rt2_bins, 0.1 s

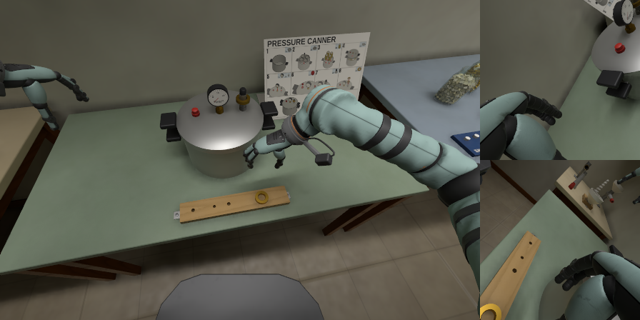R 432 -62 172, 1 0 -100, 8 100 0, 55, tips 12 6 105, 18 72 105, 3 73 105. L 476 360 313, 0 0 -100, -98 17 0, 76, tips 13 5 105, 18 -84 105, 3 -84 105. Base. Head 0 45. Camera 161 1 577, 58 0 -82, 0 -100 0

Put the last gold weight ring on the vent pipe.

0 123 127 110 128 128 132 81 128 128 128 128 128 128 128 128 128 128 128 128 128 128 128 12 128 128 128 128 128 128 128 128 128 128 128 128 128 128
